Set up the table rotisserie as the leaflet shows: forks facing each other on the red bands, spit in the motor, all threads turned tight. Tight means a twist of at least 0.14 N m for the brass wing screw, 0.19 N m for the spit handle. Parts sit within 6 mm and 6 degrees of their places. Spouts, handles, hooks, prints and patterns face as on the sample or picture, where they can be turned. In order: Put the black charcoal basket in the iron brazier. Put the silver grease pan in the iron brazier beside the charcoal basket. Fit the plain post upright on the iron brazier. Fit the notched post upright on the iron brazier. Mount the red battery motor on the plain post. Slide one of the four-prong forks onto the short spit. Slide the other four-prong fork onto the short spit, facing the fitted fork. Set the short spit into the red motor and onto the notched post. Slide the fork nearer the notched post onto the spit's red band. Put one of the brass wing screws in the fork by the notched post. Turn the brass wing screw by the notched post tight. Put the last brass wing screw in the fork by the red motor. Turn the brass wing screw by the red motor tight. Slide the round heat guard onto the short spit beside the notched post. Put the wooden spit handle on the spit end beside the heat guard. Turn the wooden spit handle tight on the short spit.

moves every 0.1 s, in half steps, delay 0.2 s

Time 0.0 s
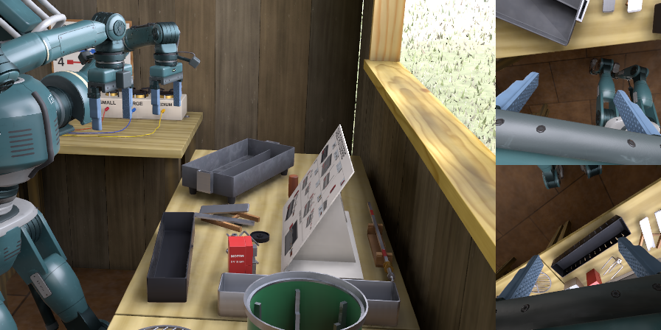C518 R423592613501600500540500591110e380551554 L443606709500600499460499408110e396568766

hold
R500496500 L500496500
R500486500e500486500 L500484500e500484500
R500470500e500468500 L500470500e500470500
R500456500e500458500 L500458500e500458500
R500448500e500456502 L500448500e500452498
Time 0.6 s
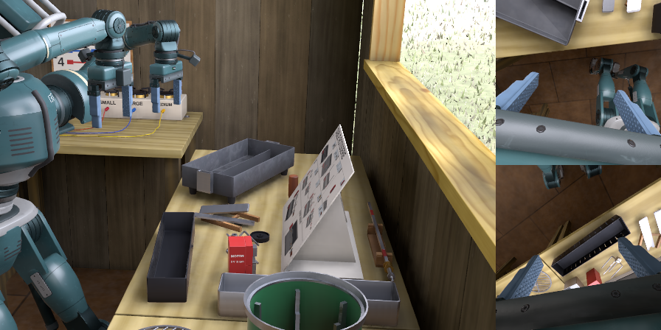C518 R423589613501600500540500591110e380550554 L443604709500600499460499408110e396567766

R500448500e500454502 L500448500e498452498
R500456500e500456500 L500456500e500456500
R500458500e500456500 L500458500e500456500
R500458500e500458500 L500458500e500458500
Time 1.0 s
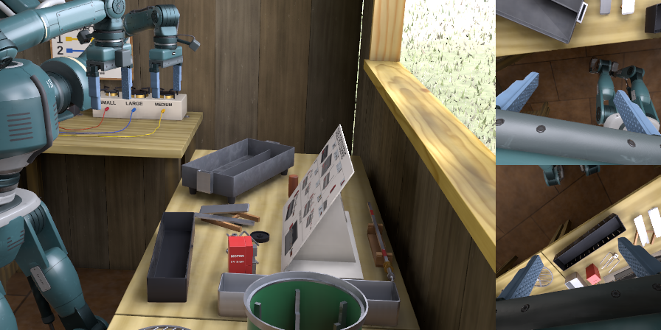C518 R423579613501600500540500591110e380541554 L443593709500600499460499408110e396558765

R500458500e500458500 L500458500e500458500
R500458500e500458500 L500458500e500458500
R500460500e500458500 L500458500e500458500
R500460500e500458500 L500460500e500460500
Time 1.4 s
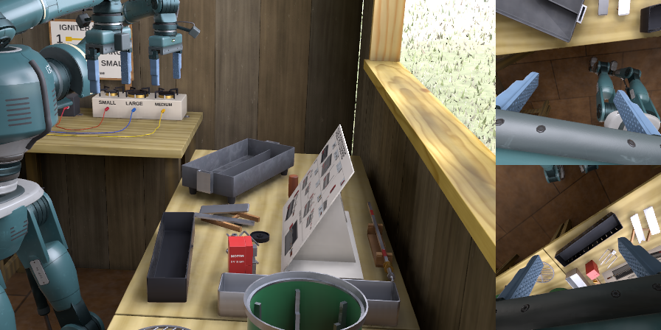C518 R423570613501600500540500591110e380532554 L443584709500600499460499408110e396548765

R500466500e500460498 L500466500e502464502
R500478500e502468496 L500478500e502472504
hold
hold
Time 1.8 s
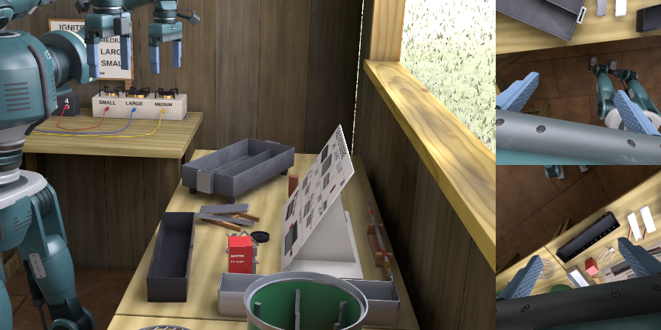C518 R423562613501600500540500591110e380523554 L443576709500600499460499408110e396540765

hold
hold
hold
R492494494500492496500 L504492490500494498500
R482490484498484492500 L511482478500488494500
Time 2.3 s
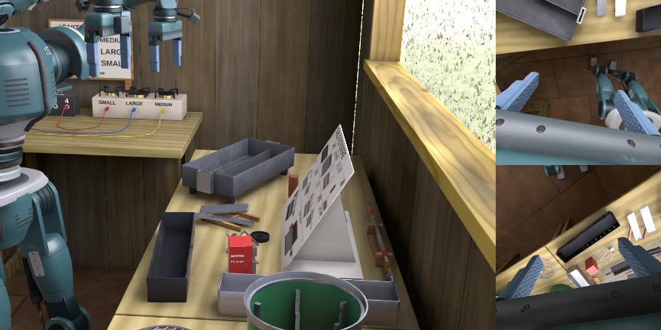C518 R423562613501600500540500591110e380521553 L443576709500600499460499408110e396538766

R469488473498476488500 L515468464502480492500
R461486467498470486500 L519460456502474490500
R459486463498466484500 L523458451500474488500
R459486463498466484500 L523456451500474488500
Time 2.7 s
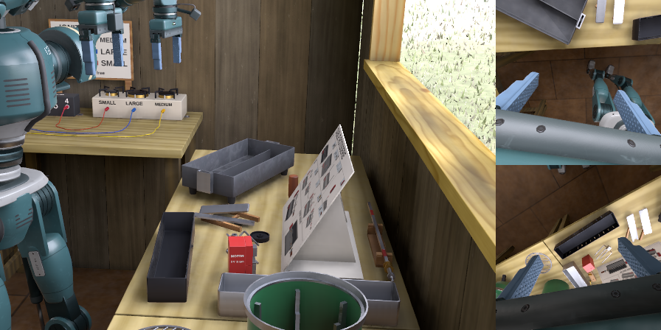C518 R420560610506600499531499595110e376521549 L445572705503600500468501405110e397532762

R461486465498466484500 L523458453500472488500
R461486465498466486500e449514457 L521460452500472488500e503452452
R459486465496466486500 L517466460498478490500e513474466
R457484467496466484500 L513474472498484494500e518490480
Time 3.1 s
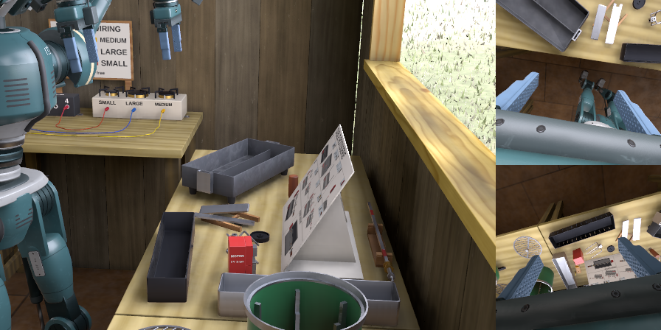C518 R411557603518598501506498600110e367524539 L449563695511599502488504401110e397517752

R459484467498466484500 L508486488500492496500e514498492
R459486467498466484500
R459486465498466484500
R459484467496466486500
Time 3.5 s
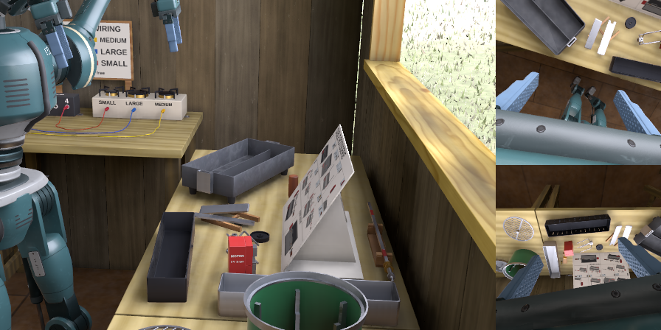C518 R402554595529596505480501598110e355529530 L452558689516599504501504400110e400513746

R459486467496466486500
R459486469498468486500
R467488473498474488500
R476492481498482492500
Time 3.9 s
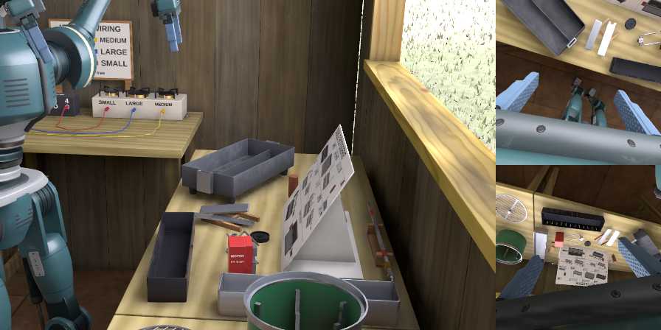C518 R394551588538592512456506590110e344537522 L452558689516599504501504400110e400514746

R488496492498490496500
R496498498
hold
hold
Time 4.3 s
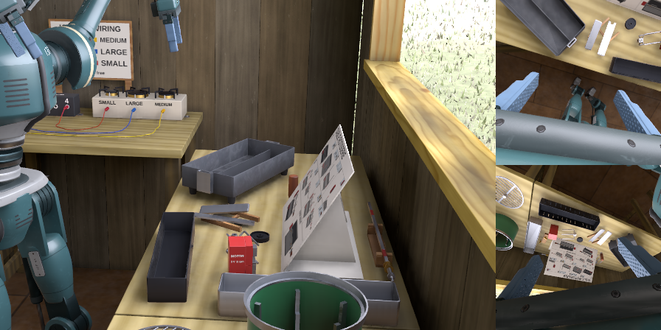C518 R388549584542589517444511582110e336542519 L452558689516599504501504400110e400514747

R508510498502508502460
R516522496504516504460
R526536497506524504460e502502500
R534546495506532506460
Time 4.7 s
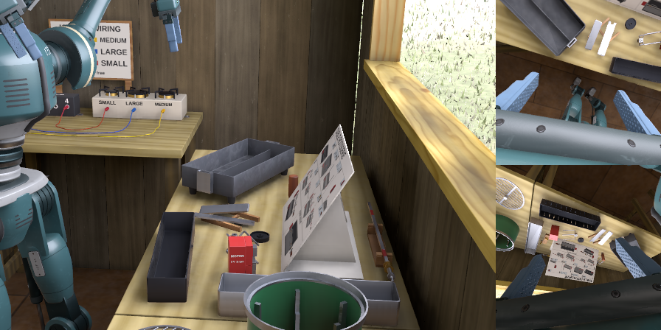C518 R389551584541590516447509584099e336542519 L452558689516599504501504400110e400514747

R536550495506536506460
R536550495506536508460
R536550495506536508460
R536550495506534508467
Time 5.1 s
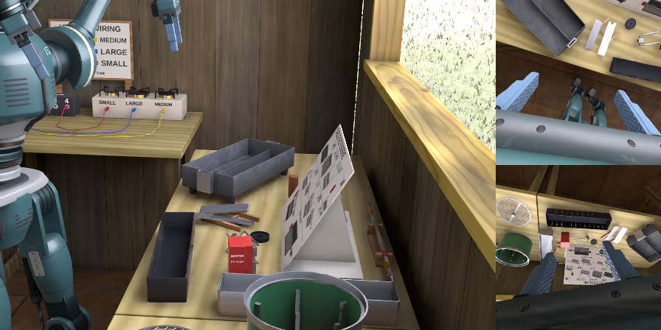C518 R395559583541591511465504593068e338543519 L452558689516599504501504400110e400513747

R536548497506534506500
R536548497506536506500e524498505
R536550495506536506500
R536550495506536506500
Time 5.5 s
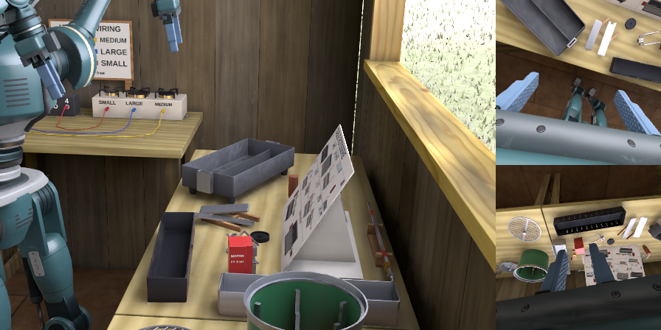C518 R404571582537593504493498600027e344544519 L452558689516599504501504400110e400513747

R534550495506536506500 L500500498
R534550495506536508500
R534550495506534508500
R536550497506534506500
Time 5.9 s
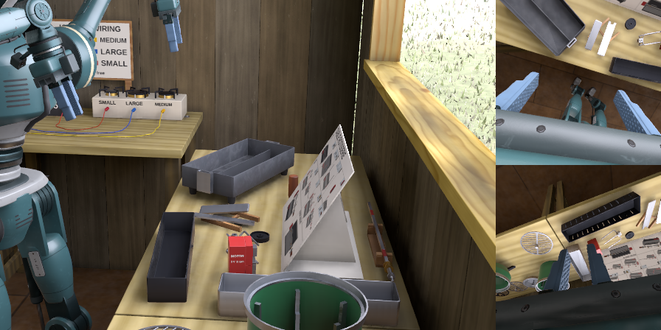C518 R411580581533594500517494598026e351544521 L452558689516599504501504400110e400514746

R536548497506536506500
R534548497506536506500e534506511
R534550497506536508500
R534550497506534506500
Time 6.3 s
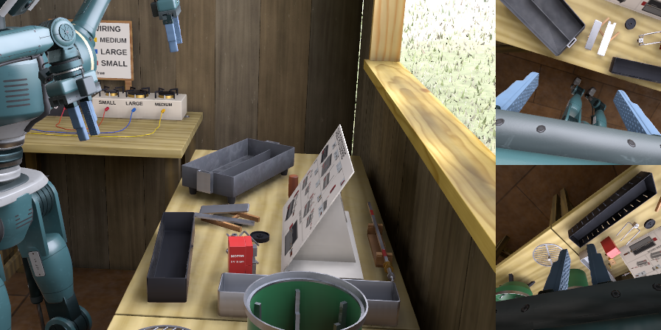C518 R418591580527596496542492590026e359547522 L452558689516599504501504400110e400514746

R534550497506534506500
R534550497506536506500
R534550497508536508500
R534550497506536508500
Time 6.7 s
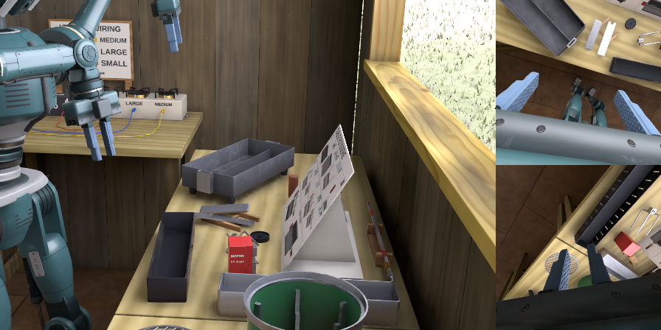C518 R427603579520598494567491574026e366549525 L452558689516599504501504400110e400514746

R534550497506536506500
R534550497506534506500
R534548497506534506500
R536548499506536506500e532518519
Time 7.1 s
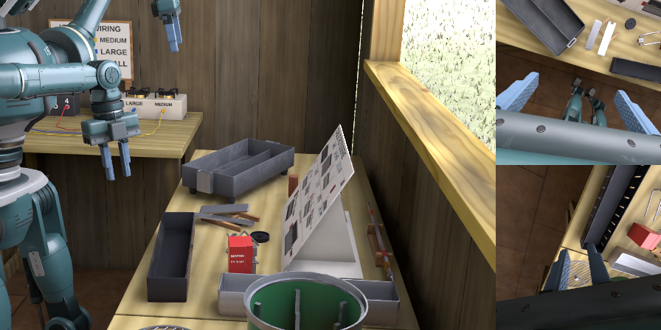C518 R434613578513599494585492553026e374554528 L452558689516599504501504400110e400514746

R536550499506536506500e532518521
R534550499506536508500
R534550497506534508500
R534548499506534506500
